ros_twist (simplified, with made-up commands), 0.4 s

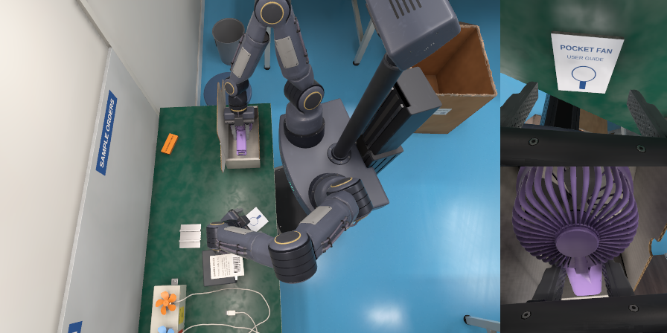R 307 -188 894, 12 46 -88, -96 26 1, 39. L 372 142 854, -46 -20 -87, 40 -92 0, 100. Base. Camera 371 336 1960, -5 -34 -94, -96 28 -5

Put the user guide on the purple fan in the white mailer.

right_twist: {linear: {x: -0.001, y: -0.002, z: -0.130}, angular: {x: 0.00, y: 0.00, z: 0.00}}
right_gripper: {position: 0.033}
left_twist: {linear: {x: -0.020, y: -0.009, z: -0.085}, angular: {x: 0.00, y: 0.00, z: 0.00}}
left_gripper: {position: 0.100}
cmd_vel: {linear: {x: 0.000, y: 0.000}, angular: {z: 0.000}}
